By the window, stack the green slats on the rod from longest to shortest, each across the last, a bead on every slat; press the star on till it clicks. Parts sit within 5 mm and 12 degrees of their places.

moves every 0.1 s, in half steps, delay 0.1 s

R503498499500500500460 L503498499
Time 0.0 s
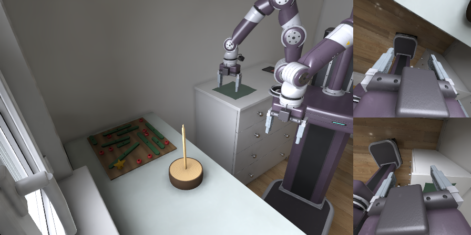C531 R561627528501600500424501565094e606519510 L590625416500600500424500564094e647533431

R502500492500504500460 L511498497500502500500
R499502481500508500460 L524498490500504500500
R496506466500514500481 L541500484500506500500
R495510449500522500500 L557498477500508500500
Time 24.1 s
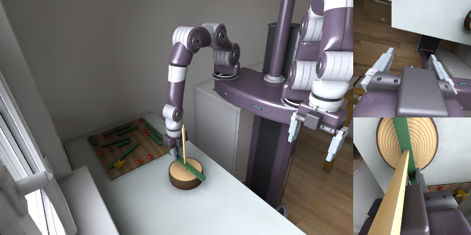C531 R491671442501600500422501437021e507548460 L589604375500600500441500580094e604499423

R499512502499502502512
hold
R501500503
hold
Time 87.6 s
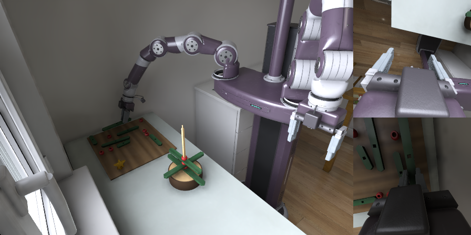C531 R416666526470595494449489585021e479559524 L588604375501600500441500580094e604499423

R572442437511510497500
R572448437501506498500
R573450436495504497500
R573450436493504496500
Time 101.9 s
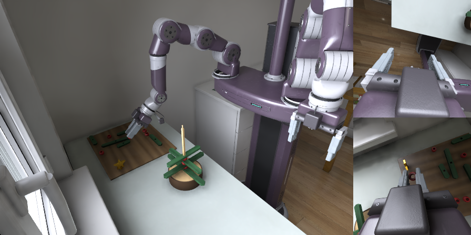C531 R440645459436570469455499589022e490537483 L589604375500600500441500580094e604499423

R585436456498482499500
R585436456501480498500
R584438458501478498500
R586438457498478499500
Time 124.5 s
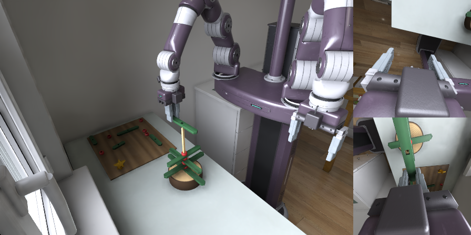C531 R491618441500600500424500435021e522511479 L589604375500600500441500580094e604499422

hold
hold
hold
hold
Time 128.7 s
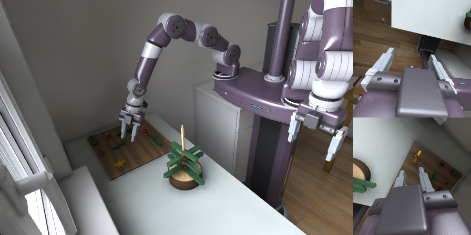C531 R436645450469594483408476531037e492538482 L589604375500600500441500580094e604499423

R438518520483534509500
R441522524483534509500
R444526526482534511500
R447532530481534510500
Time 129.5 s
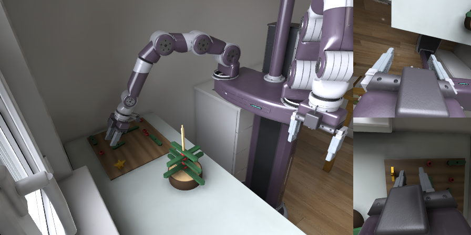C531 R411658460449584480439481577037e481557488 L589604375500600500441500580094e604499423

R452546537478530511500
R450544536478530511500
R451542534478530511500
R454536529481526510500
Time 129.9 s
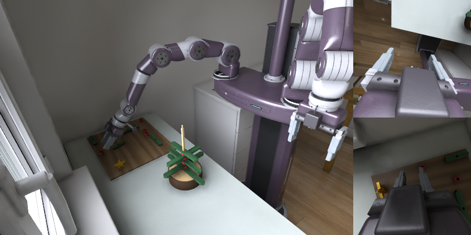C531 R398670469438576481462492592037e477572493 L589604375500600500441500580094e604499423

R459528523483522509500
R471516516489516507500
R483510509493510505500
R493502505
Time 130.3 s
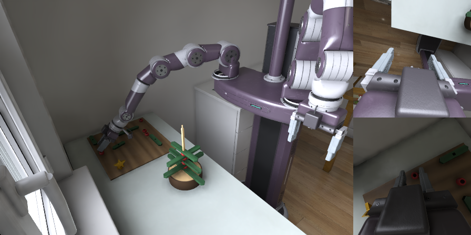C531 R392674472432572482474499596037e477582495 L589604375500600500441500580094e604499423

hold
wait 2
R503498499
hold
hold
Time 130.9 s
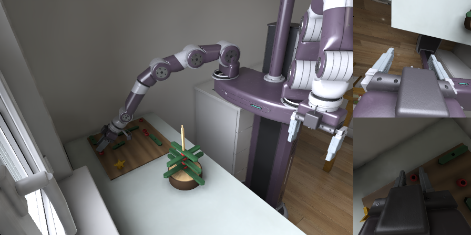C531 R391675473432571482475500597037e477583495 L589604375500600500441500580094e604499423

hold
R502498501
R502500501
R502506501
R502516501
R502524501
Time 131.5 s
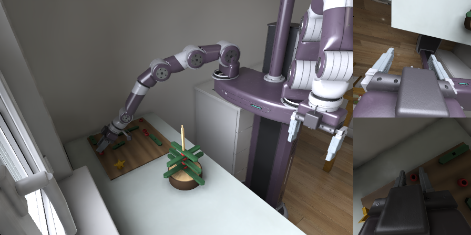C531 R391677473432571482475500597037e477585495 L589604375500600500441500580094e604499423

R502526501
R502520501
R502512501
R502506501
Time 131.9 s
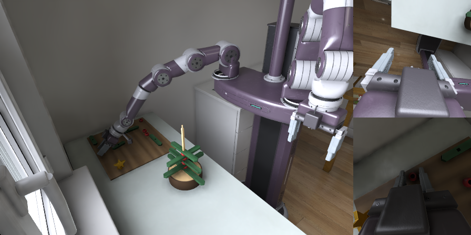C531 R391682473432571482475500597037e478591495 L589604375500600500441500580094e604499423

R502500501
hold
R502496501499500502477
R502498501
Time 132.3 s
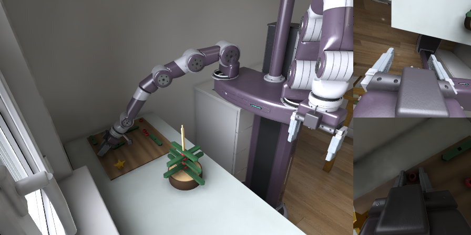C531 R391682473432571482475500597023e478591495 L589604375500600500441500580094e604499423

R502498501500500500500
hold
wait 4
R503496499
hold
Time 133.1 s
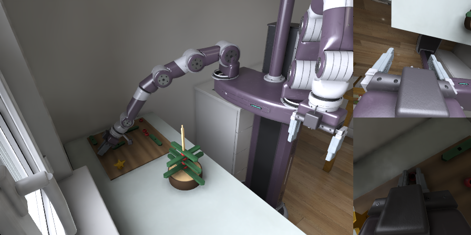C531 R391682473432571482475500597023e478591495 L589604375500600500441500580094e604499423

hold
hold
R504484500
R507468499
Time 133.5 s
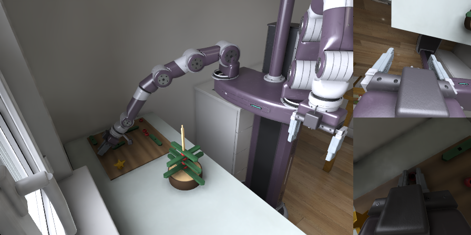C531 R391681472431571482475500597023e477590495 L589604375500600500441500580094e604499423

R523456492500498500500
R543450485500494500500
R564442476501492498500e499402481 Le497500501
R577438470499490497500
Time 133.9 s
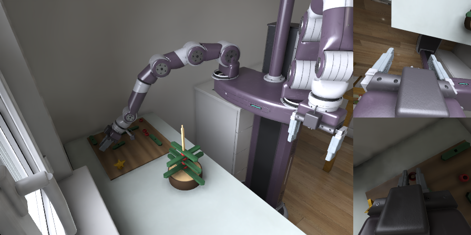C531 R399670469432570480471500596023e477572492 L589604375500600500441500580094e604499423

R583440467500490500500
R583442467500490500500
R583442467501488498500
R584442465499486497500
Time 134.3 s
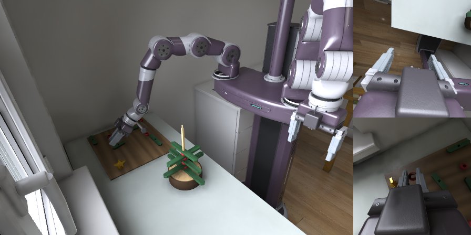C531 R417657462434570475464500593023e482553487 L589604375500600500441500580094e604499423

R586444466498486499500
R585442468500486500500
R586442466500486500500
R584444465501484498500
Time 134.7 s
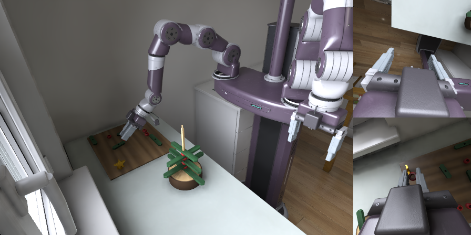C531 R435645455436570468455500589023e491538483 L589604375500600500441500580094e604499423

R584442465501482498500
R586442466498482499500
R586442466498482499500
R586442466500482500500
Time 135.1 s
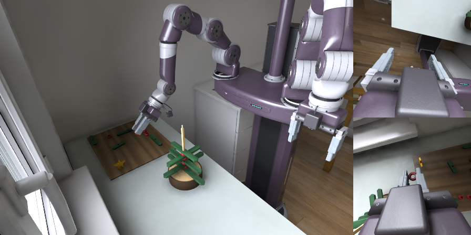C531 R453633447441570460444500583023e503525481 L589604375500600500441500580094e604499422

R586442466500480500500
R586444466499478497500
R589446465499478497500
R590448466500476500500
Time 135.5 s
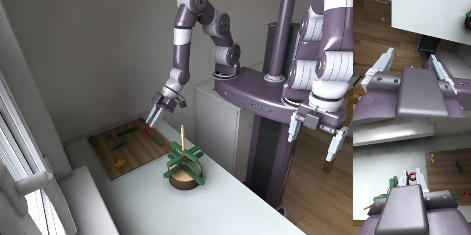C531 R472621440448571452433500574023e517514482 L589604375500600500441500580094e604499422

R592450463500474500500
R592456463498474499500
R585468468498476499500e552476518
R573480472501478498500e544488516 Le502502504
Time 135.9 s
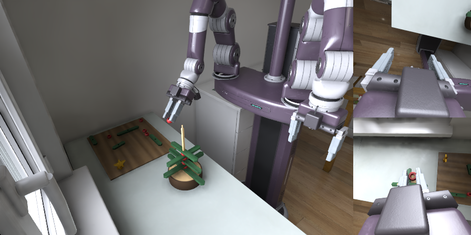C531 R491612432456570444421499561023e531506485 L589604375500600500441500580094e604499423

R553490479501482498500
R535498487499488497500
R516500495498494499500
hold
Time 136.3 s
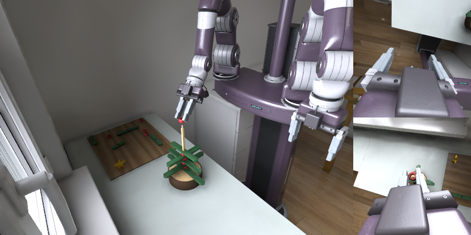C531 R499611429462571440416500554023e535506486 L589604375500600500441500580094e604499423

hold
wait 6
R499500502
hold
hold
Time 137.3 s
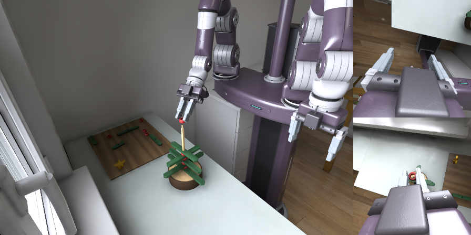C531 R499611429462571440415500553023e534506486 L589604375500600500441500580094e604499423

hold
R501504503
R502510504
R501514503
R501516503
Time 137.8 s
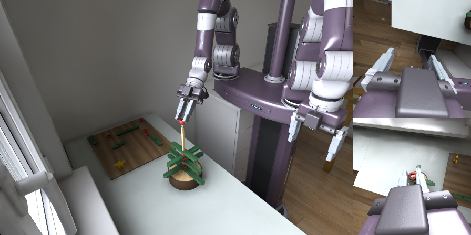C531 R499613429462571440415500553023e533507484 L589604375500600500441500580094e604499423

R501518503
R501520503
R501524503
R501530503
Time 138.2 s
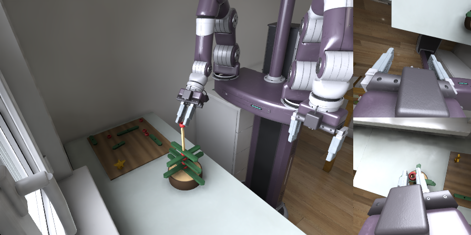C531 R499617429462571440415500553023e531510480 L589604375500600500441500580094e604499423

R501542503
R501556503
R499578502
R499592502
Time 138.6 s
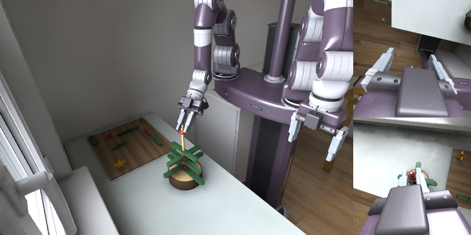C531 R499628429462571440415500553023e525521470 L589604375500600500441500580094e604499423

R501578503
R502554504
R502532504
R502516504500500500513
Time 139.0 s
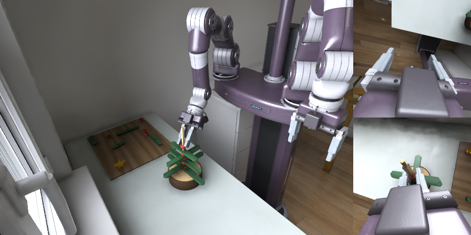C531 R499644429462571440415500553023e520534462 L589604375500600500441500580094e604499423

R501504503
R499500502
hold
hold
hold
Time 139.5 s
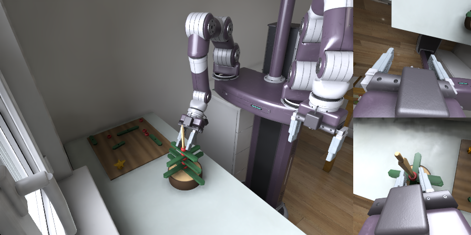C531 R499645429462571440415500553036e519535462 L589604375500600500441500580094e604499423

R508490514
R513482526
R508478546504504500500
R496484564509508500500
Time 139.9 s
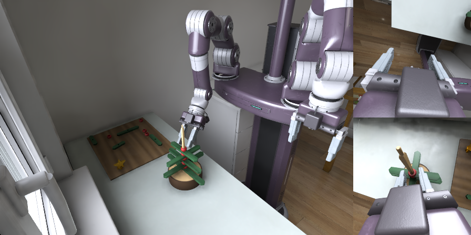C531 R500641436461572442416499555036e520531465 L589604375500600500441500580094e604499423

R468502581514514499500
R444522588520518497500
R430530591524520495500
R428534590525522493500
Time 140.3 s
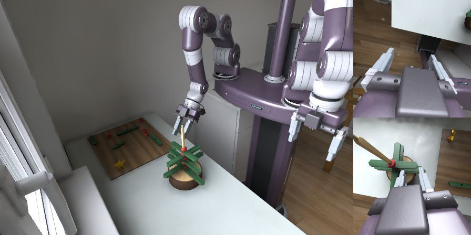C531 R490645452457579456423493563036e511530473 L589604375500600500441500580094e604499423

R431534590523522492500
R431534590521522491500
R431534590520520488500
R432532588519518488500
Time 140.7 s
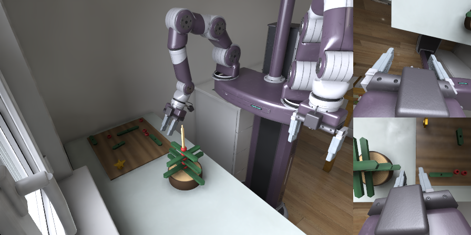C531 R475653471459587475432489572036e499533485 L589604375500600500441500580094e604499423

R432532588517518487500
R432532588518518485500
R433532586516514484500
R435532587514512483500
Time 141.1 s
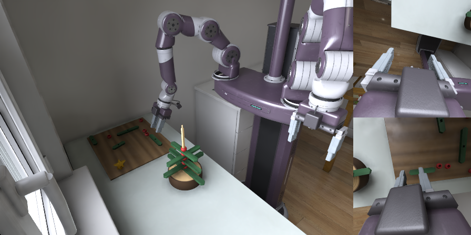C531 R461660489467594489439488578036e489537498 L589604375500600500441500580094e604499423

R435532587513512482500
R434530584510510483500
R435530583508506482500
R437530584506504481500
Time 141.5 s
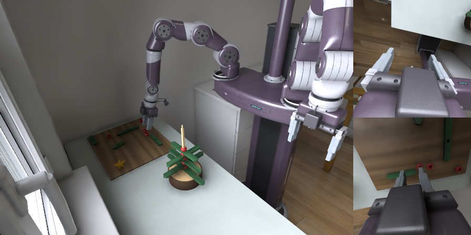C531 R447667506480598498443490581036e482545509 L589604375500600500441500580094e604499423

R435532587504504481500
R438532585504502481500
R447528573503500483500
R457526560501500487500
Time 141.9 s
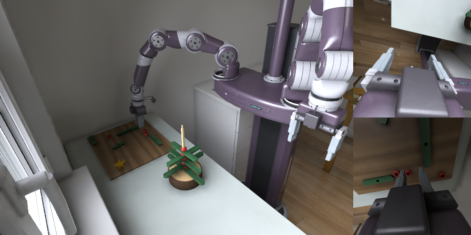C531 R434674523495600500443498582036e476559521 L589604375500600500441500580094e604499423

R469518542500500491500
R483512527
R492504514503500499500
hold
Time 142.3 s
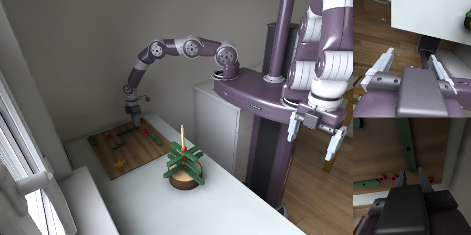C531 R429677530500600500443500582036e474568524 L589604375500600500441500580094e604499423

hold
hold
R503498499
hold
hold
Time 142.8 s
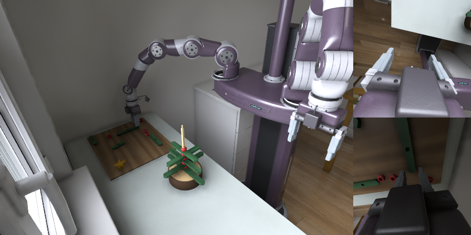C531 R429677530500600500443500582036e474568524 L589604375500600500441500580094e604499423

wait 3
R503496499
hold
hold
R503498499
hold
R503502499
R503510499
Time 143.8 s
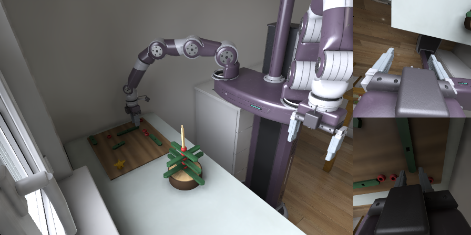C531 R429677530500600500443500582036e474568524 L589604375500600500441500580094e604499423

R502518501
R502524501
R502522501
R503516499
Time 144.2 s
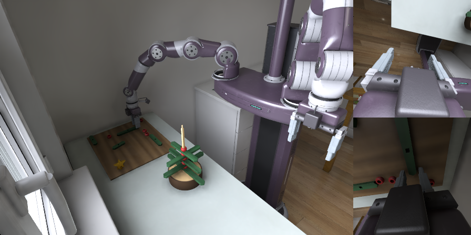C531 R429682530500600500443500582036e474572524 L589604375500600500441500580094e604499423

R503508499
hold
R502498501
R502498501500500500477
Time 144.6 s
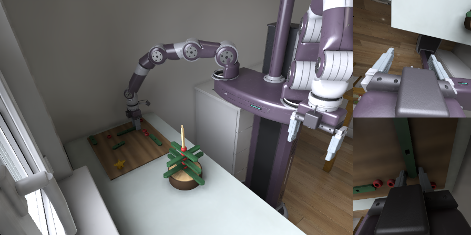C531 R429684530500600500443500582036e474574524 L589604375500600500441500580094e604499423

hold
hold
hold
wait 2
R504482498
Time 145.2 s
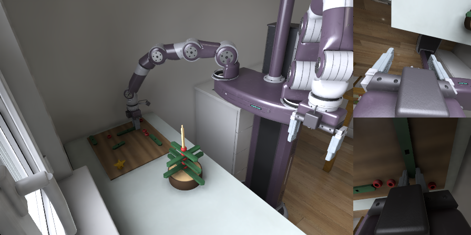C531 R429684530500600500443500582021e474574524 L589604375500600500441500580094e604499423

R507466495
R520454481500502500500
R533446466500504500500
R549438450498506499500
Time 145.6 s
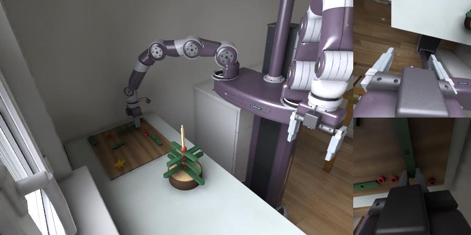C531 R432676526499600501444499583021e475563522 L589604375500600500441500580094e604499423

R561434438498506499500
R566434432499506497500
R567434430499506497500
R564436431
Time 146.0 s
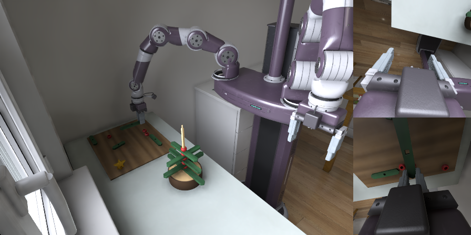C531 R444663514499600500447499585021e481544513 L589604375500600500441500580094e604499423

R564436431499502497500
R566436432499502497500
R566436432
R566436432
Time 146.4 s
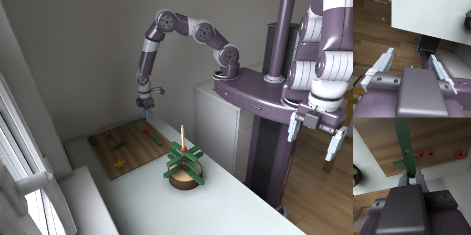C531 R457650499499600501449499586021e492529503 L589604375500600500441500580094e604499423

R564436431498498499500
R564436431498496499500
R564438431498496496500
R566438432498494496500e561452473
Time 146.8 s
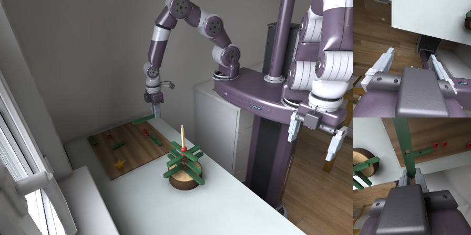C531 R471636484499600501447499585021e505517495 L589604375500600500441500580094e604499423

R566436432499492497500e564454476
R566438432499492497500e565460482
R567442430499492497500e565468486
R568444428498490499500e562472487
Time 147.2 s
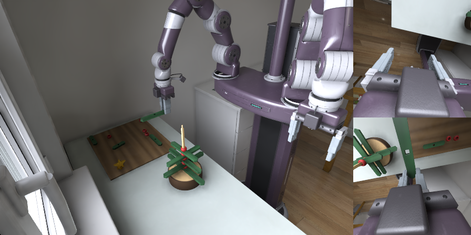C531 R486622467499600501442499582021e520508491 L589604375500600500441500580094e604498422

R568450428498490499500e555478488
R562464434498490496500e543486485
R553478443498490496500e529494484
R540488458499492497500e520500486
